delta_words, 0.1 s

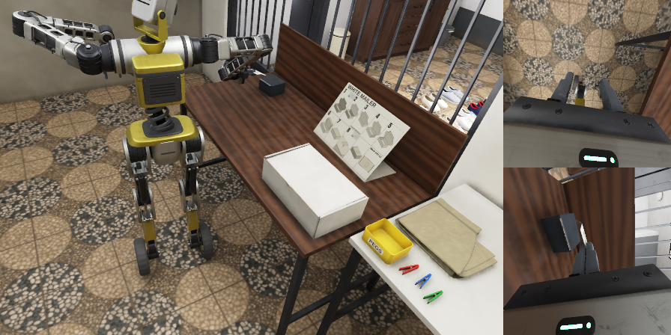R 77 876 1862, 71 21 68, 15 -98 14, 0. L -586 802 1556, -6 98 16, 93 0 38, 50. Base. Camera 1824, 5 64 76, 100 -8 0

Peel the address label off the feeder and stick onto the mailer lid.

R left 45 up 17 near 2 tipnear 1 ccw 7 B500500500
